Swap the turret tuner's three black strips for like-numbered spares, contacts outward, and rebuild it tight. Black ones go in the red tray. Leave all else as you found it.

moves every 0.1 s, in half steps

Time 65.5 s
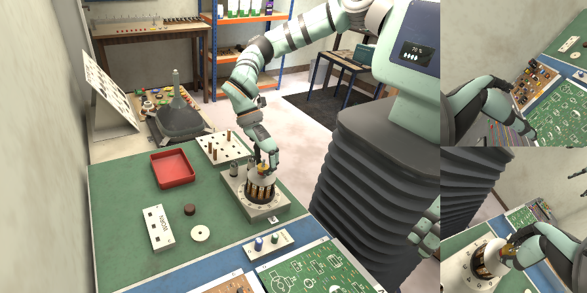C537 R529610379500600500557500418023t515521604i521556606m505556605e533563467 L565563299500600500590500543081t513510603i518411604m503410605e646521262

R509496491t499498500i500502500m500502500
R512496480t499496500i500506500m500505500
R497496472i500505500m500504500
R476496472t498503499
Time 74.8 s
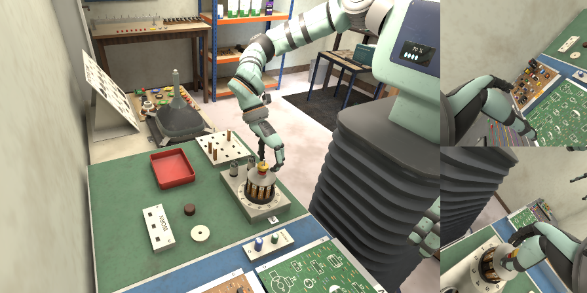C537 R534610382500600500557500418031t513517604i520560605m506562605e535563471 L565563299500600500590500543081t513510603i518411604m503410605e646521262

R505498457i500501500m500498500
R477498473
R474494498m500501500
R482492514t495504500
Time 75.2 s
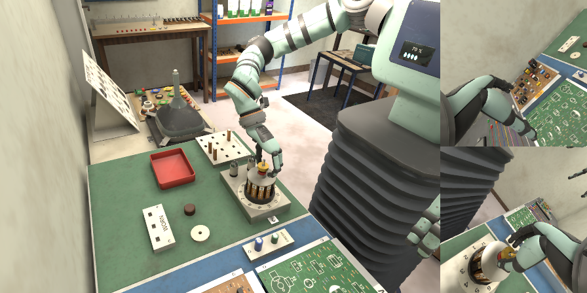C537 R530609378500600500557500418035t514514605i520561606m506561605e533563466 L565563299500600500590500543081t513510603i518411604m503410605e645521262

R493494513t496505500
R499496507t499502500
R502496504
hold
Rt501504500i500496500m500497500
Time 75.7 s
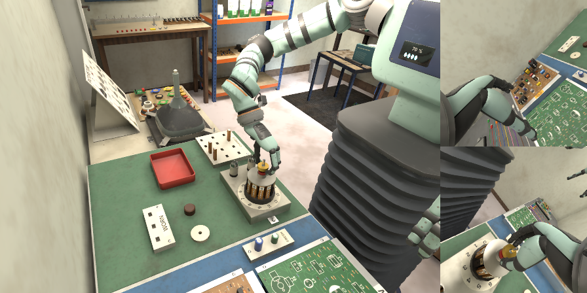C537 R530609379500600500557500418032t512517605i520561606m506562605e533562467 L565563299500600500590500543081t513510603i518411604m503410605e646521262

R503498501500498500500t500506500i500494500m500495500
R503498501500496500500i500494500
Rt500501500i500494500m500495500
Ri500494500m500495500
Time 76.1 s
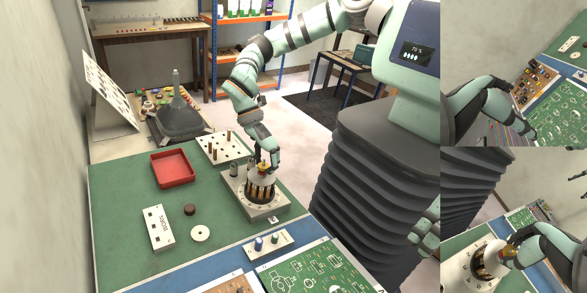C537 R530609379500600500558500419024t512520605i520555606m506557605e533562467 L565563299500600500590500543081t513510603i518411604m503410605e646521262

Rt500504499i500498499m500499500
Rt501509498i499498499m500499499
Rt501514497i499497499m500498499
Rt501514497i499495499m500496498
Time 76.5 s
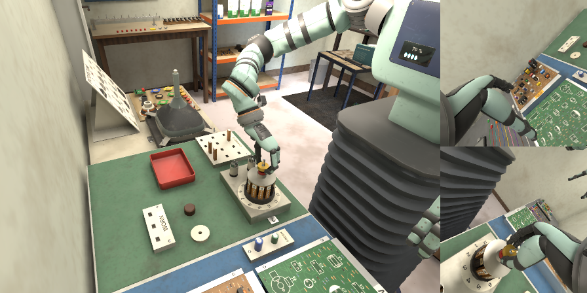C537 R530609379500600500558500419022t513521605i520554606m506556605e533562467 L565563299500600500590500543081t513510603i518411604m503410605e646521262

Ri499494498m500495498
hold
hold
hold
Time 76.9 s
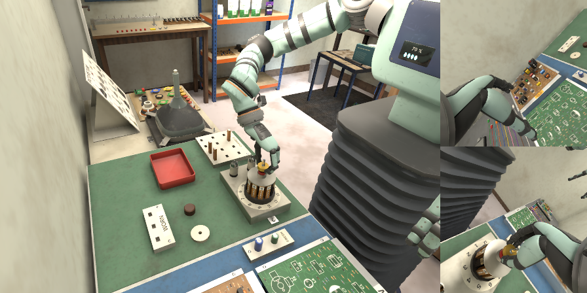C537 R530609379500600500558500419021t513522605i520554605m506556605e533562467 L565563299500600500590500543081t513510603i518411604m503410605e646521262

R500494500
R500490500
R501482502
R503474501
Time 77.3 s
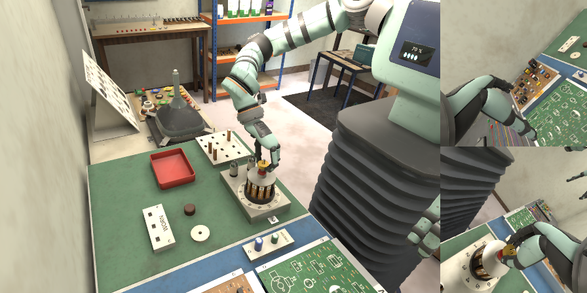C537 R530607379500600500558500419021t513522605i520554605m506556605e532561467 L565563299500600500590500543081t513510603i518411604m503410605e646521262

R503460501
R495450496
R476454470500510500500
R452466441500522500500
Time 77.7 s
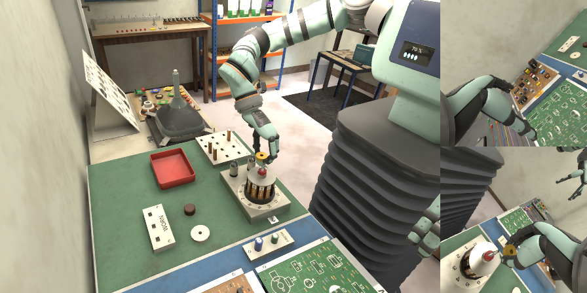C537 R526598375500600500554500416021t513522605i520554605m506556605e529556465 L565563299500600500590500543081t513510603i518411604m503410605e646521262

R438488424500528500500
R433508417500528500500
R438536424499526503500
R447562435499524503500
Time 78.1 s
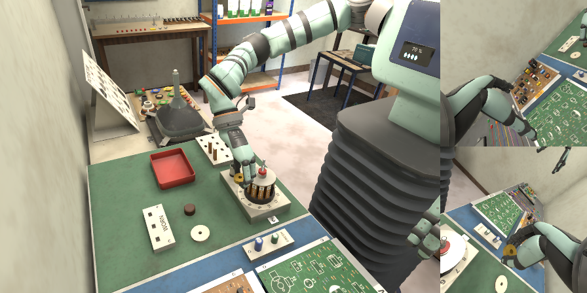C537 R512603357501600501536500407021t512522605i520554605m506556605e526557448 L565563299500600500590500543081t513510603i518411604m503410605e645521262

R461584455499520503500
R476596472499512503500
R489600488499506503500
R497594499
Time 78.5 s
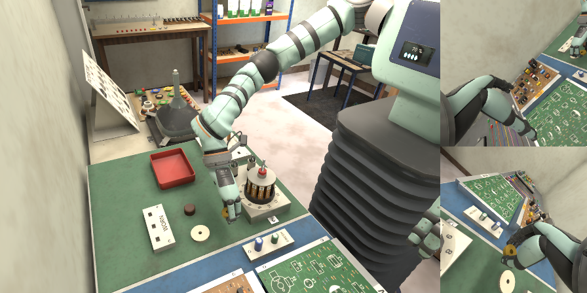C537 R507623352501600501529500404021t512522605i520554605m506556605e532565436 L565563299500600500590500543081t513510603i518411604m503410605e646521262

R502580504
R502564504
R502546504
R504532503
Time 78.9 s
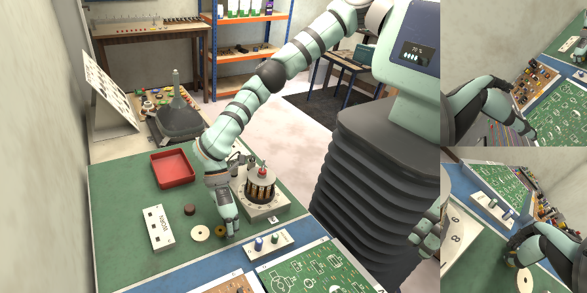C537 R507637352501600501529500404008t513530603i519549604m506553604e537570430 L565563299500600500590500543081t513510603i518411604m503410605e646521262

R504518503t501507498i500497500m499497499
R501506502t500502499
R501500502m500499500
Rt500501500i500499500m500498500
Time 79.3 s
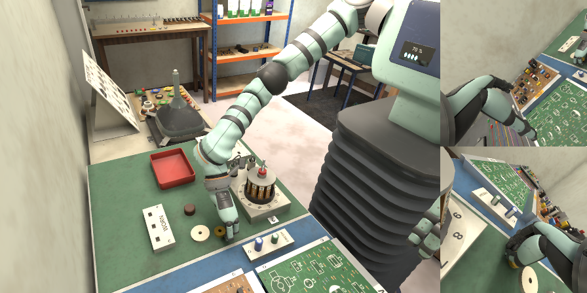C537 R507639352500600501529500404003t514534602i520547604m505551603e538571429 L565563299500600500590500543081t513510603i518411604m503410605e646521262

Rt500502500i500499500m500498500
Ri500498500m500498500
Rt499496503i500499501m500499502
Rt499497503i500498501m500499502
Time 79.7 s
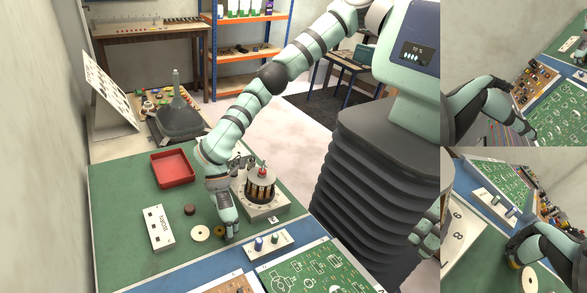C537 R507639352500600501529500404002t513533603i520546605m505549605e538571429 L565563299500600500590500543081t513510603i518411604m503410605e646521262

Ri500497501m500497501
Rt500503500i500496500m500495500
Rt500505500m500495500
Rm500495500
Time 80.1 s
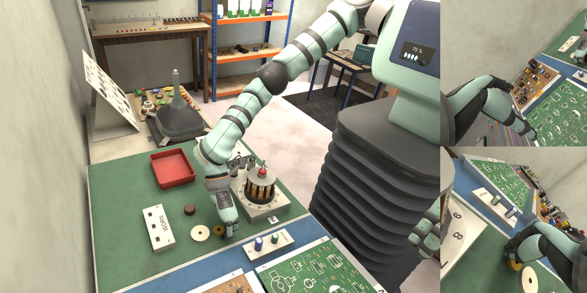C537 R507639352500600501529500404000t513535605i520543605m505545605e538571429 L565563299500600500590500543081t513510603i518411604m503410605e646521262

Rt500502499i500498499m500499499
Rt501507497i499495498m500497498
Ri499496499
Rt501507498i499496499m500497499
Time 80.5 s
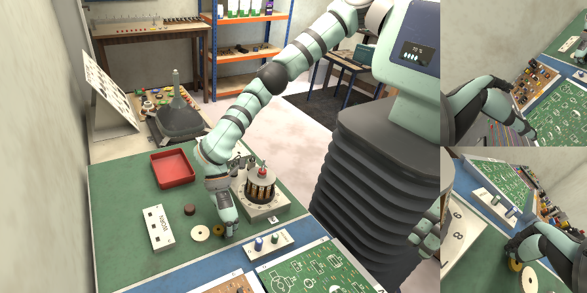C537 R507639352500600501529501404000t513536604i520542605m505543605e538571429 L565563299500600500590500543081t513510603i518411604m503410605e646521262

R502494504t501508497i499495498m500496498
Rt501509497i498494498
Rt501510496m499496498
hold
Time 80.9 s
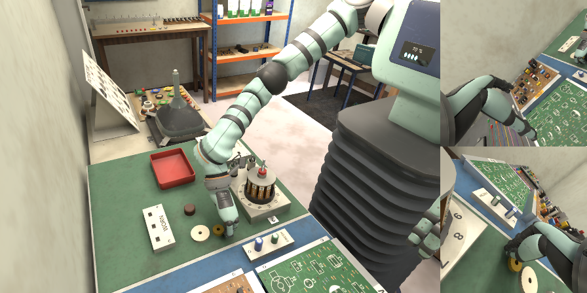C537 R507638352500600501529500404000t512537604i520542606m505543604e538571429 L565563299500600500590500543081t513510603i518411604m503410605e646521262

R504494503t501505498i499498499m500499499
R505488502t501493500i501508500m501508500
R504484503t500483501i501512500m501516501
R501482502t500481501i501517500m500517501
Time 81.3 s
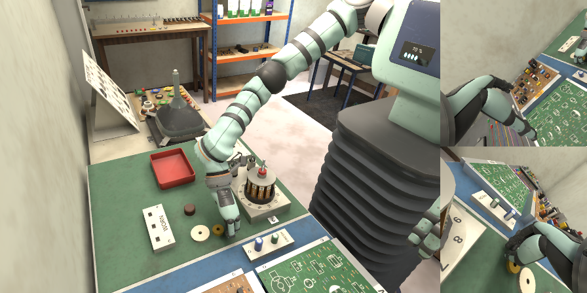C537 R508636352500600501529501404012t513528604i520550605m506553605e537571431 L565563299500600500590500543081t513510603i518411604m503410605e646521262

R501478502i500514500
R503470501
R504444503
R502414504
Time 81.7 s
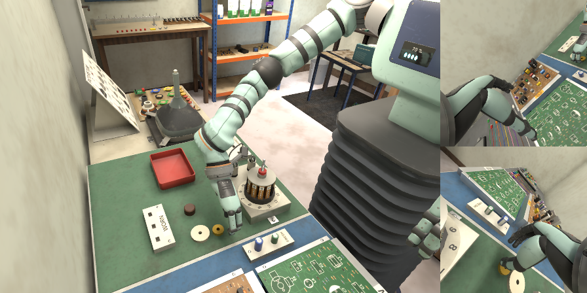C537 R508627352500600501528501404031t513518605i520561605m505561605e535569434 L565563299500600500590500543081t513510603i518411604m503410605e646521262

R504398507
R508394512
R520400526
R534410544499502498500
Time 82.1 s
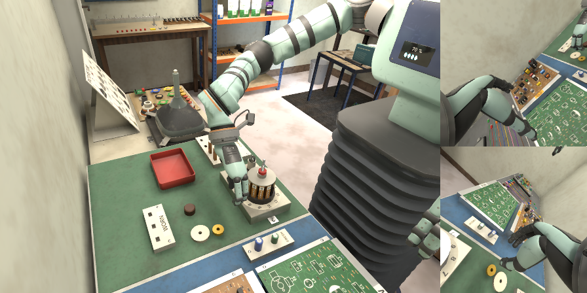C537 R511605355499600500528501404032t513517605i520561605m505562605e529561443 L565563299500600500590500543081t513510603i518411604m503410605e646521262

R547430561
R558452574499502498500
R563472580
R563488580501502497500
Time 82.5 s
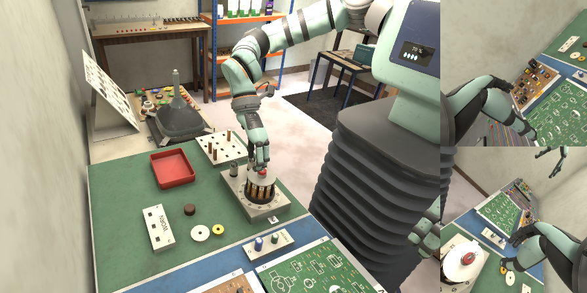C537 R523596371499600500526500404032t513517605i520561605m505562605e528557462 L565563299500600500590500543081t513510603i518411604m503410605e646521262

R552512566
R536532544
R520544526500500500500
R509546509
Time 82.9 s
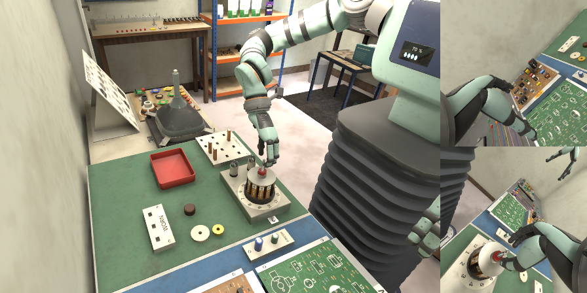C537 R530604380500600500526500403032t513517605i520561605m505562605e533559473 L565563299500600500590500543081t513510603i518411604m503410605e646521262

R504538503
R501528502
R501516502
R503508501
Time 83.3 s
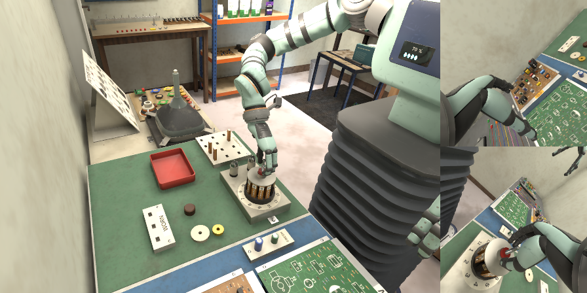C537 R530610380500600500526500403032t513517605i520561605m505562605e536563473 L565563299500600500590500543081t513510603i518411604m503410605e646521262

R503502501
hold
hold
R500508500
R500520500t500504500i500497500m500497500
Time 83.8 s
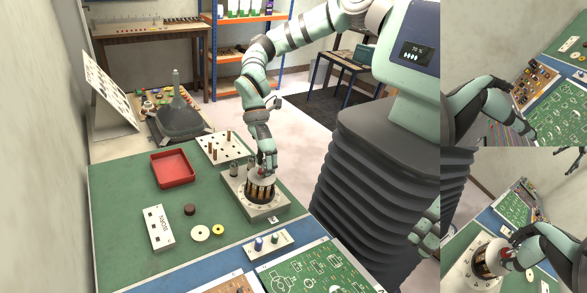C537 R529611379500600500526500403032t513517605i520561605m505562605e536564473 L565563299500600500590500543081t513510603i518411604m503410605e646521262

R502520499t500506500i500495500m500495500
R501514502i500495500m500495500
R501508502500500500500t500505500i500495500m500495500
Rt500504500i500495500m500495500
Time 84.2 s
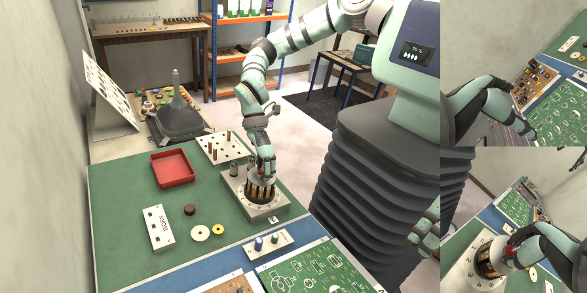C537 R529615379500600500526500403021t513523605i520556605m505556605e537566472 L565563299500600500590500543081t513510603i518411604m503410605e646521262

R503500501t500504500i500495500m500495500
Rt500499500i500494500m500500499
Rt500503499i500499499m500499499
Rt501507498i499498499m500497499
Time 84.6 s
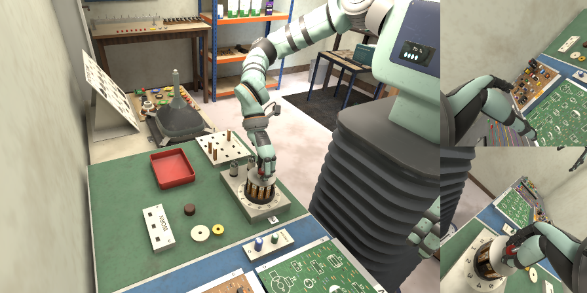C537 R530615379500600500526500403018t512522605i520552606m505555605e537566472 L565563299500600500590500543081t513510603i518411604m503410605e646521262

Rt501512497i499497499m500495499
Rt501513497i499495499m500494499
Rm500494498
R501498502i499495498
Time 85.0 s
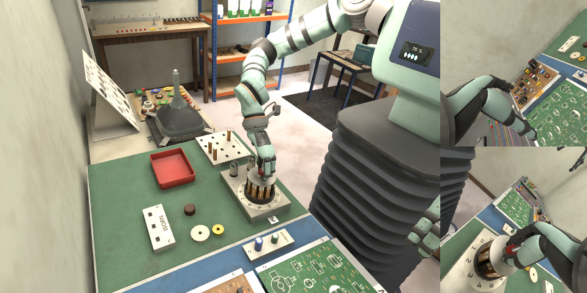C537 R530615379500600500526500403016t513524605i520552605m506554605e537566472 L565563299500600500590500543081t513510603i518411604m503410605e645521262

R501494502
R501486502
R501476502t501508498i499497499m499496498
R503462501
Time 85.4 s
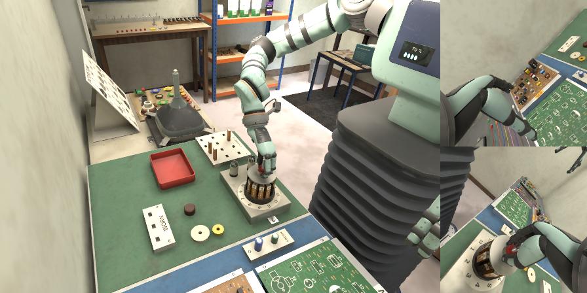C537 R529612379500600500526500403016t513524605i520552605m505554605e536564472 L565563299500600500590500543081t513510603i518411604m503410605e646521262

R503450501
R501440502t500509497i500496499
R494436501t500510497m500495498
R465448493t500511497i499495499m500494498
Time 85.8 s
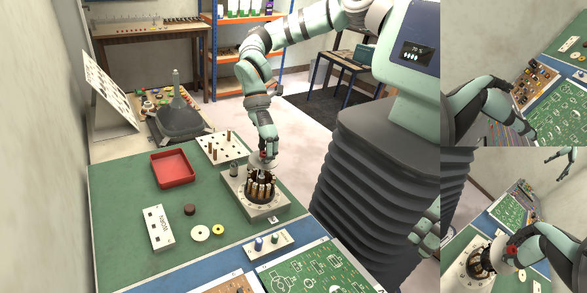C537 R528599379500600500526500403016t513525604i520552605m505554605e533558473 L565563299500600500590500543081t513510603i518411604m503410605e646521262

R431466484
R409490481
R404514479
R414542481
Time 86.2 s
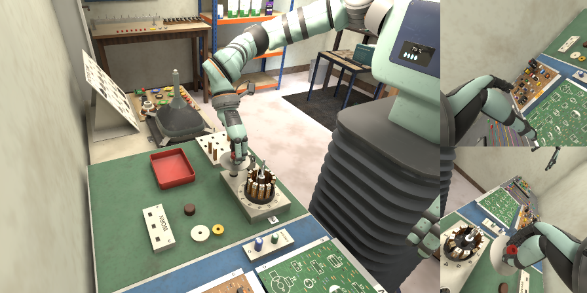C537 R511599375501600500526500403016t513525604i520552605m505554605e528555465 L565563299500600500590500543081t513510603i518411604m503410605e645521262

R430564486
R455584491
R479596498
R494598501
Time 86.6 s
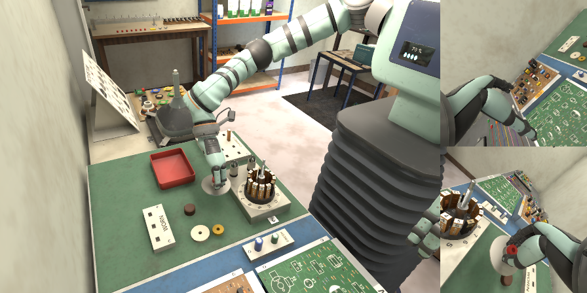C537 R500619372501600500526500403016t513525604i520552605m505554605e530563455 L565563299500600500590500543081t513510603i518411604m503410605e646521262

R501590502
R504576503
R503560501
R503544501
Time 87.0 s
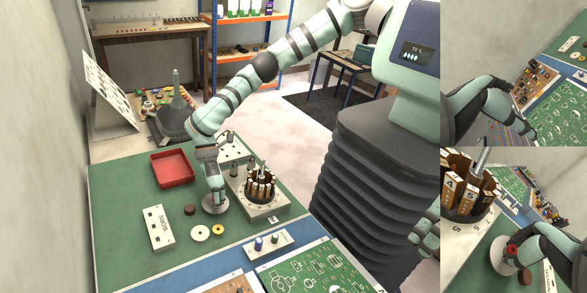C537 R500635372501600500526500403016t513525604i520552605m505554605e535570449 L565563299500600500590500543081t513510603i518411604m503410605e646521262

R503530501
R504518503t500509498m500495499
R503506501t500507498i500497499m500496499
R501500502t500508498
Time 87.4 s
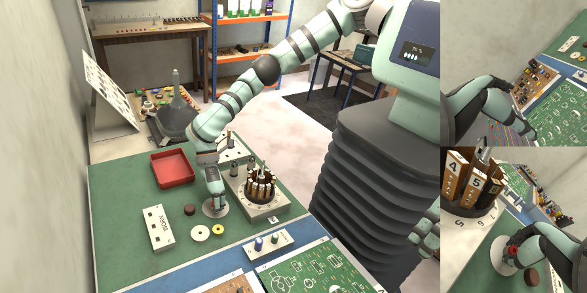C537 R500638372500600500526500403016t512524604i520552605m505554605e536572447 L565563299500600500590500543081t513510603i518411604m503410605e646521262

Rt500509498i500496499m500495498
Rt500510497
Rt501511497m500494498
Rt500509498i499497499m500496499
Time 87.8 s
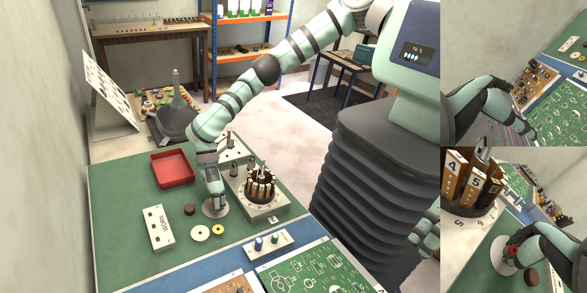C537 R500638372500600500526500403016t512524604i520552605m505554605e536572446 L565563299500600500590500543081t513510603i518411604m503410605e646521262

R502502504500502500500t500503500i500499500m500499500
R502502504500504500500t500499500i500501500m500501500
R502502504500504500500t500498500i500502500
R502500504t500498500i500502500m500502500
